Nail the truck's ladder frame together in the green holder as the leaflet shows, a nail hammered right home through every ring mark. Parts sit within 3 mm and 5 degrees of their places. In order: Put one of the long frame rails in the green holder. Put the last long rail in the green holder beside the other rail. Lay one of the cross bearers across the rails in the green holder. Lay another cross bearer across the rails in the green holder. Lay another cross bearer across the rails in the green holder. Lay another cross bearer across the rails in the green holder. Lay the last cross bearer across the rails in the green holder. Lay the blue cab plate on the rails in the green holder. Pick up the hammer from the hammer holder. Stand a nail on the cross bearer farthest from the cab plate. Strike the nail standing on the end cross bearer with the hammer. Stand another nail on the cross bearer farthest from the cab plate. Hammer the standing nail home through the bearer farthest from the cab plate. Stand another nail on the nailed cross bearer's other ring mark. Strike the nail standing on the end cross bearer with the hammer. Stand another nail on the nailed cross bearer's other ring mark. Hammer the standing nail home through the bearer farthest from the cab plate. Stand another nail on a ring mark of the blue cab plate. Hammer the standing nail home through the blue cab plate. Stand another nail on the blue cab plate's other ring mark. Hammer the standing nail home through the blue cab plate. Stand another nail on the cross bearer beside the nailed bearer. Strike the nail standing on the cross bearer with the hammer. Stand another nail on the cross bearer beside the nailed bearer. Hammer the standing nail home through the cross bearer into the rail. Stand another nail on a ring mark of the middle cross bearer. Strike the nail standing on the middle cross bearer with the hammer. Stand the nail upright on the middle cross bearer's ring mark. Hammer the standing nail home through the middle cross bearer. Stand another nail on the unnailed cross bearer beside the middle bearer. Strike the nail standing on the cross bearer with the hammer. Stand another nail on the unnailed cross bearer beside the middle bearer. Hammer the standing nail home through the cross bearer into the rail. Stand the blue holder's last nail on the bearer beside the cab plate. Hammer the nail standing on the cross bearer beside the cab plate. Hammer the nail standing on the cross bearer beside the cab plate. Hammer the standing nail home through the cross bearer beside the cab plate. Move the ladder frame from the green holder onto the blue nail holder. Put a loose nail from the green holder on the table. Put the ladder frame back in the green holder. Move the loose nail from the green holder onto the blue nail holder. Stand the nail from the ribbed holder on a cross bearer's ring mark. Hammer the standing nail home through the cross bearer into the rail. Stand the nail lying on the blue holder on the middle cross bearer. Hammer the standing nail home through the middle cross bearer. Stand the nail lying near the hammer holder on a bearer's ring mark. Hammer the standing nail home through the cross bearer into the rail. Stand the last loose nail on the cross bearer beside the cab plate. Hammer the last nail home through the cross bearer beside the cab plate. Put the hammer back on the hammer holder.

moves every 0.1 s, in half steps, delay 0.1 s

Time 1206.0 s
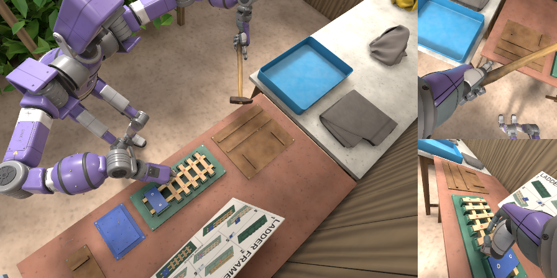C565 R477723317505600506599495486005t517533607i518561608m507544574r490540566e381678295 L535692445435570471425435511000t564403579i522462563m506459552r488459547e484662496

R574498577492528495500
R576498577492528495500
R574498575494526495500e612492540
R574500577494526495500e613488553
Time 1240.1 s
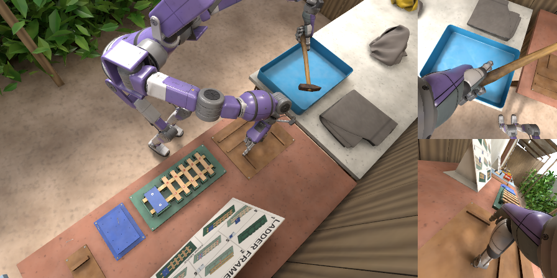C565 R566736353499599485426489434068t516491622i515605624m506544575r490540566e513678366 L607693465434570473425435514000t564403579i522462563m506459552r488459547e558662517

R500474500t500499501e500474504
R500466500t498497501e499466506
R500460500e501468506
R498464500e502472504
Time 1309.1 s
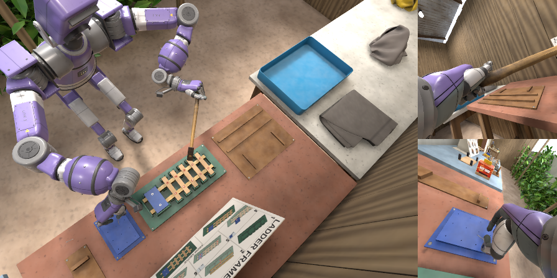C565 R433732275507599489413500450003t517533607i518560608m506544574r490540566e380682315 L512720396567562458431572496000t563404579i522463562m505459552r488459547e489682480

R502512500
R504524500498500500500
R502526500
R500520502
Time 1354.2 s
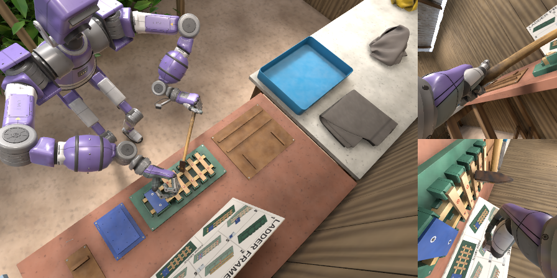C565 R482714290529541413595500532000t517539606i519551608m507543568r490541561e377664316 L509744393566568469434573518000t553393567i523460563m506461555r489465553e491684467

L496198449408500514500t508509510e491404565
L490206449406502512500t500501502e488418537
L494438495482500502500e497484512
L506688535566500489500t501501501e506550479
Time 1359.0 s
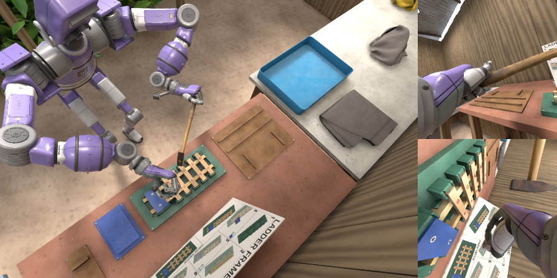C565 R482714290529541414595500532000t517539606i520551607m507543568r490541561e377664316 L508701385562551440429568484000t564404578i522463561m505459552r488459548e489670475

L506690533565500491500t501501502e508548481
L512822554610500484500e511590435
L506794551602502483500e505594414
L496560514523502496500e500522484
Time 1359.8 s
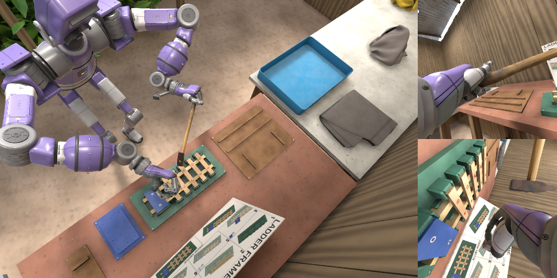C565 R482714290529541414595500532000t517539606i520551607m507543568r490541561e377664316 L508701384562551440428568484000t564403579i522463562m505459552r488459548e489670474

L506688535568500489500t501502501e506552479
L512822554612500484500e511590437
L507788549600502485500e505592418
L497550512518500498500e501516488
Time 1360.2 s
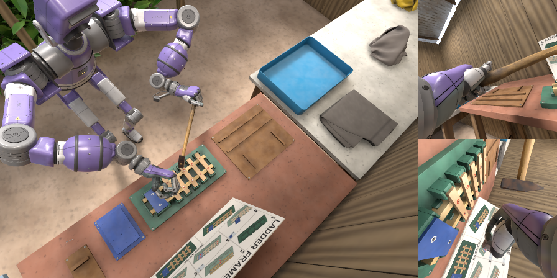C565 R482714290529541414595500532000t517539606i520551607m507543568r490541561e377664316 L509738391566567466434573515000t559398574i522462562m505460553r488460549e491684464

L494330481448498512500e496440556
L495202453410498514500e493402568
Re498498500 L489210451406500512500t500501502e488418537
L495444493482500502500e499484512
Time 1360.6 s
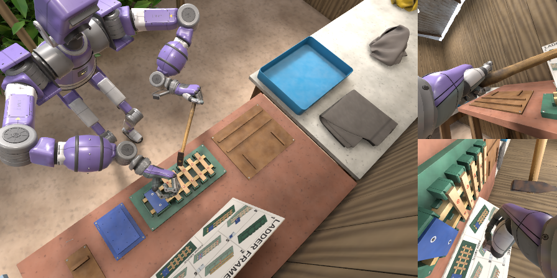C565 R482714290529541414595500532000t517539606i520551607m507543568r490541561e377664316 L508700384562551440429568484000t563403578i522463561m505459552r488459548e489670475

L506690533565500491500t501501501e508550481
L512824554612500484500e511592437
L506788551602502485500e503592414
L496550514516500498500e501514488
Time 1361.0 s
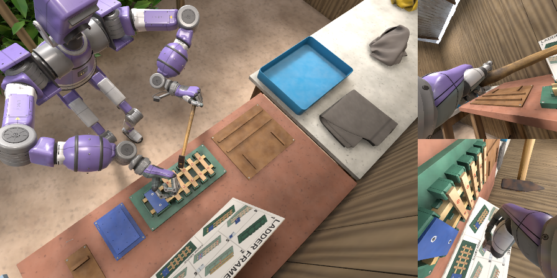C565 R482714290529541414595500532000t517539606i520551607m507543568r490541561e377664316 L509738391566567466434573515000t560399573i522462562m505459553r488460549e491684464

L494328479446498512500e497438560
L495198453408498516500e492404572
L490202449404500512500t500502503e489416541
L494442495484500502500e497486512
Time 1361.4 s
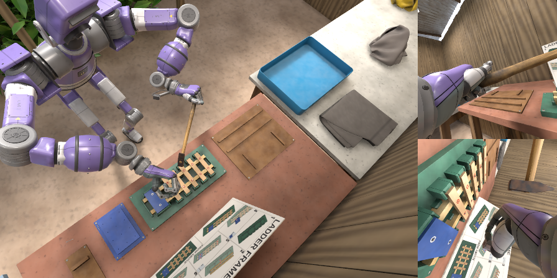C565 R482714290529541414595500532000t517539606i520551607m507543568r490541561e377664316 L508700384562551440428568483000t563403578i522463561m505459552r488459548e489670474

L506692533568500489500t502502502e508552481
L512824554612500484500e511590435
L507786549600502485500e503592414
L496550514516500498500t500501501e501514488
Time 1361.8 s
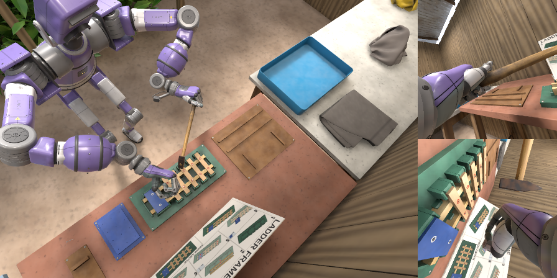C565 R482714290529541414595500532000t517539606i520551607m507543568r490541561e377664316 L509738391566567466434573516000t561399574i522462562m505460553r488461549e491685464

L494330481448498512500e497436560
L497200453408498516500e492400570
L491206451404500512500t499501502e489418541
Re498500500 L493438493482500502500e497486512
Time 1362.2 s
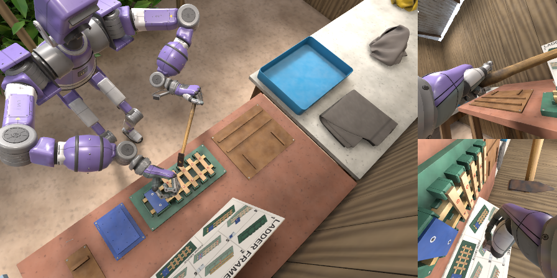C565 R482714290529541414595500532000t517539606i520551607m507543568r490541561e377664316 L508701384562551440429568484000t563403578i522463561m505459552r488459548e489670474

L504688533567500491500t501501501e508550481
L512826554612500484500e511592435
L507784549598502485500e505590418
L496550514518500498500e500518486
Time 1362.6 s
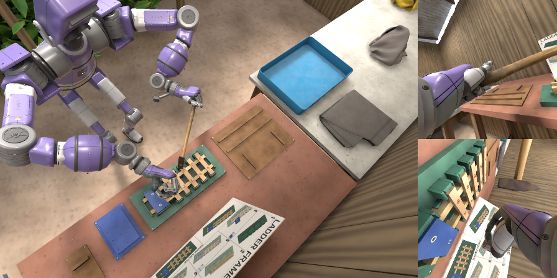C565 R482714290529541414595500532000t517539606i520551607m507543568r490541561e377664316 L509738391566567466434573515000t561399573i522462562m505460553r488461549e491685464

L494350485457498511500e498444556
L496334479457500507500e497436550
L495420487t500502503
L498492500500500500500
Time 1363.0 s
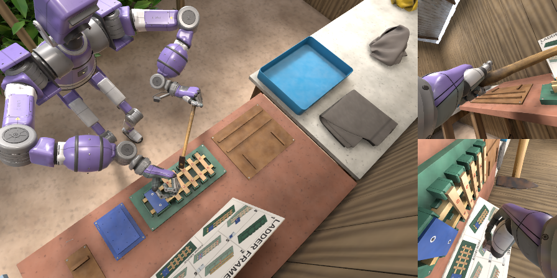C565 R482714290529541414595500532000t517539606i520551607m507543568r490541561e377664316 L508720389563561453431572501000t563402577i522463561m505459552r488459547e490677472

Lt501501501
hold
R496500500502502498500t501501499i500499499 L500474498488500503500t501501501
R487500494509510495500t501499500i500501500m500500501r500500501 L499360476445500510500e493468523
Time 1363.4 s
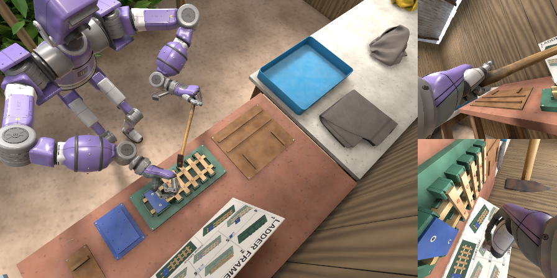C565 R482714290529541414595500532000t517539606i520551607m507543568r490541561e376665316 L508720388564562454431573502000t564403579i522463562m505459552r488459547e490676472

R475502487517518492500t500496500i499507500m500500504r500499503 L494280461416500513500e490444521
R462502482525524489500t500494501i499510501m499500505r500499505 L495444493477500504500e497488508
R454504479534530488500m499500505 L504692535565500493500e507550477
R454506475536534486500i499504500 L512826554610500486500e511592435
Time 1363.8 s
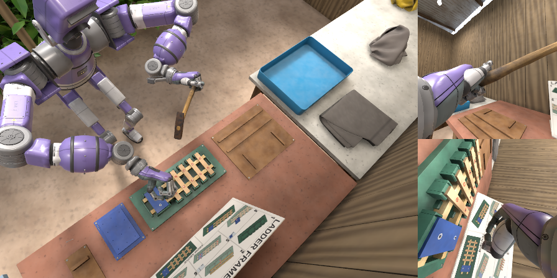C565 R475715287520552417598490516001t518535606i519559608m506543573r490540565e372665314 L507703385562553442429569487000t564403578i522462561m505459552r488459547e490674473

R453502473534534484500t500499500 L507792549600500485500e505596414
R448504474534534486500 L496556514518500498500e501520488
R450504474536534486500 L492326479446498512500e497440560
R450502474536534486500 L495200451408498516500e493404568
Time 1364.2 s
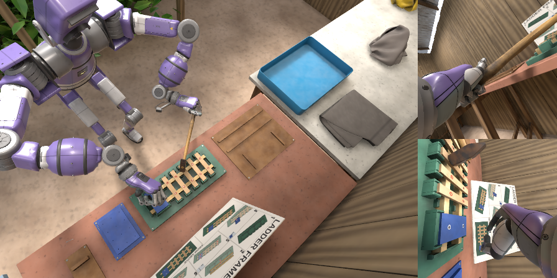C565 R464717282507572430597478487004t518533607i518561608m506543575r490540566e364666312 L509735391565566461432573509000t562400574i522462562m505459552r488460548e490680470

R449502472534532486500 L491208451404500512500t499501502e488416539
R445504472534534484500 L495434493482500502500e497482512
R449506472536534484500 L504688533568500489500t501502501e507550475
R453508473536532486500 L512828554614500484500e511594435
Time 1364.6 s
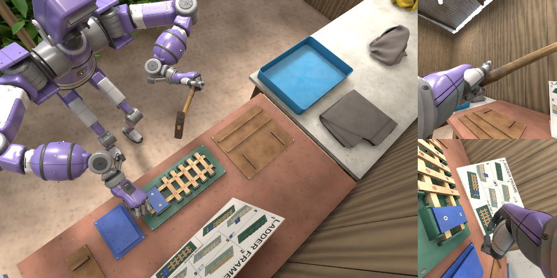C565 R452718277501587451587475457004t518533606i518561608m506543575r490540566e356668311 L507703385562553442429569486000t562401577i522462561m505459552r488459548e490675472

R451504470534534486500 L507790549602502485500e505590416
R445504472534534486500 L496552514518500498500e501516488
R445506472536534486500 L494326481446498512500e497436562
R447504472536534486500 L495198453408498514500e493402568
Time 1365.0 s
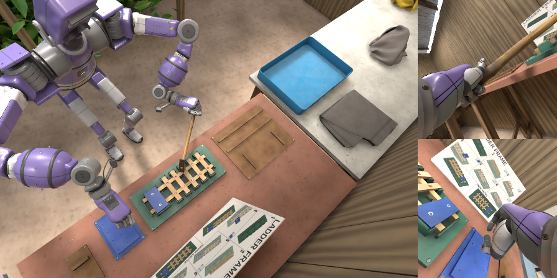C565 R441720272502597475570481431004t518533606i518561608m506543575r490540566e348669311 L509735391564566461432572509000t561399574i522462562m505459552r488460548e490680470

R445506472534532486500 L491208451406500512500t500501503e488416537
R439512469534532486500 L495434493479500504500e496480514
R437514471530530487500 L504688533567500491500t501501502e507552477
R432522474521524492500 L512828554614500484500t501503503e511594433
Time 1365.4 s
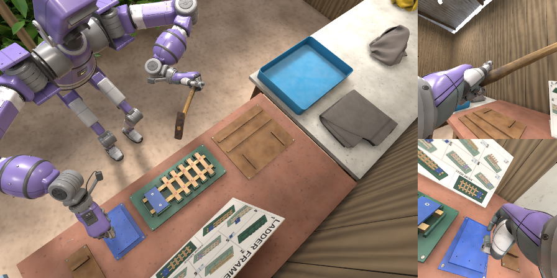C565 R429721266509600499549495413004t518533606i518561608m506543575r490540566e339671311 L507703385562553442428568486000t564402578i522462561m505459552r488459548e490674473

R430524478513518495500 L506794551602502483500e505594414
R428528482504510496500 L497550512517502496500e501516488
R428530482500508498500 L494350483457500511500e498444558
R428528482500506500500 L496334479457500507500e496438552
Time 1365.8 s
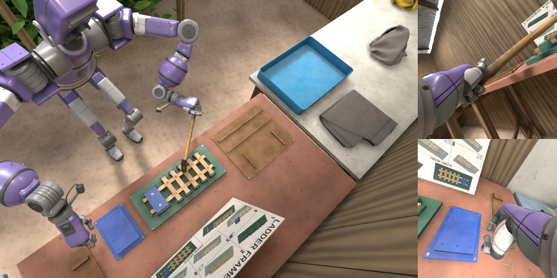C565 R414727262514599506539500408004t518533606i518561608m506543575r490540566e327675314 L509736391565566462432573510000t561399574i522461562m506459553r488460548e490680470

R429530484500506502500 L495424489t500502503
R428532482500508502500 L500490500t501502502
R433530485500506500500
R443522488500506500500 Lt501501501
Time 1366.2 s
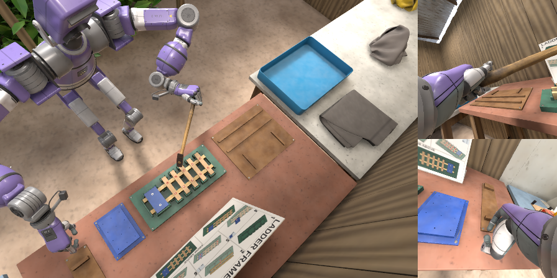C565 R399733258513599505534500406004t518533606i518561608m506543575r490540566e317678317 L508720388564562454431572502000t563403579i522463562m505459552r488459547e490676472

R457516491 L498496502496500502500
R477510493500502500500 L500498500494500503500
R492504497 L500498500
hold
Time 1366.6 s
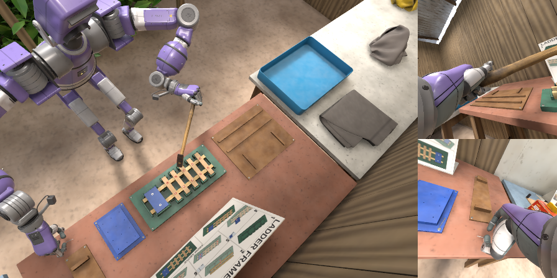C565 R391737256514599505532500405004t518533606i518561608m506543575r490540566e314679319 L508720388563562454431572501000t564404579i522463562m505459552r488459547e490676472

hold
R500514498e502514498
R502528496 L500498500494500501500
R502530498 L500498500
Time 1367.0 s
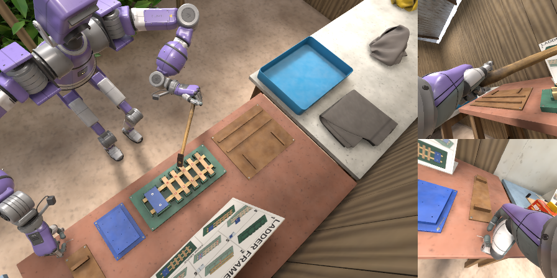C565 R391739256513599505531500405004t518533606i518561608m506543575r490540566e314682319 L508720389563562454431572501000t564404579i522463562m505459552r488459547e490678472

R502524500
R500516500500500502500
hold
hold
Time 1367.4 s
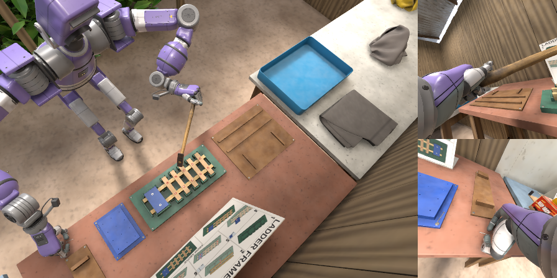C565 R391743256513599505531500405004t518533606i518561608m506543575r490540566e315682318 L508720389564561453431572501000t564404579i522463562m505459552r488459547e490678472

hold
hold
hold
R498502500
hold
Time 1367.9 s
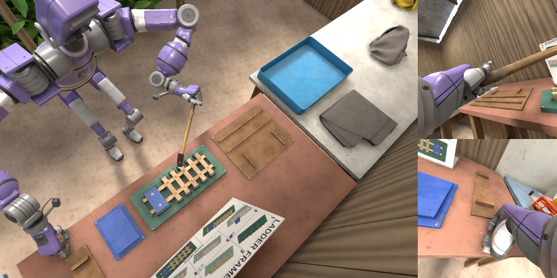C565 R391743256513599505532500405003t518533606i518561608m506543575r490540566e315682318 L508720389564561453431572501000t564404579i522463562m505459552r488459547e490678472

hold
hold
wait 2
Rt500505500i500495500
hold
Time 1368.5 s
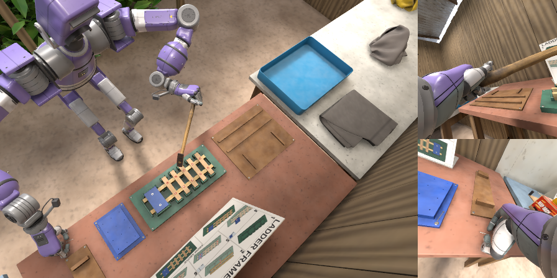C565 R391743256513599505531500405003t518534606i518561608m506543575r490540566e315682318 L508720389564561453431572501000t564404579i522463562m505459552r488459547e490678472

R500502500
Ri501495500
hold
Rt500501500i501495500
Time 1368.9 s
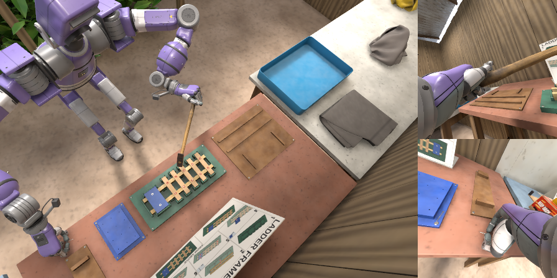C565 R391743256513599504531500405000t518538606i519555608m506543575r490540566e315682318 L508720389564561453431572501000t564404579i522463562m505459552r488459547e490678472

Rt500502500
Rt500503500
Rt500504500
Rt500499500
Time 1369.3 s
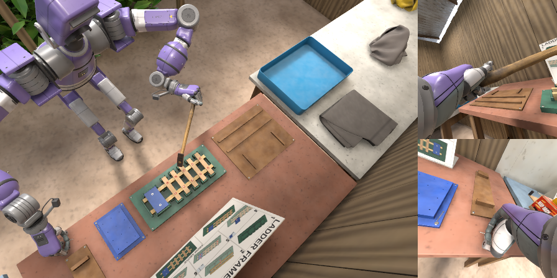C565 R391743256513599504531500405000t518540606i520552608m506543575r490540566e315682318 L508720389564561453431572501000t564404579i522463562m505459552r488459547e490678472

R500500500t500502498i500497498m500500498r500500499
Rt500502498i500496498m501500497r500500497
hold
R500500500m500500497r500500497
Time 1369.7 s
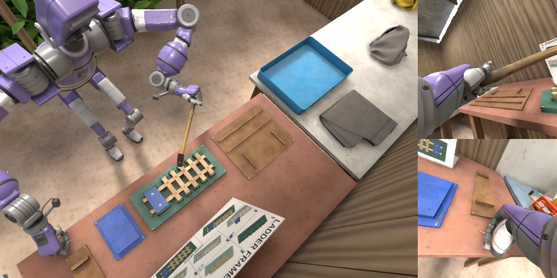C565 R391743256513599505531500405000t518540606i519551607m506543572r490540564e315682318 L508720389564561453431572501000t564404579i522463562m505459552r488459548e490678472

R500502500t500502499i500498499m500500497r500500497
Rm500500497
Rm500500497r500501498
Rm500501498
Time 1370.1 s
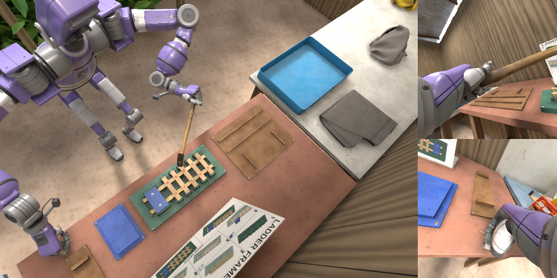C565 R391743256513599504532500405000t518540606i519551607m507543568r490541560e315682318 L508720389564561453431572501000t564404579i522463562m505459552r488459547e490678472

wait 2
R500494500t501503499i501497499m500500499r500500499
R500484500i501497498r500501498
R500470500m500500498
R500460500t500502499i500498499
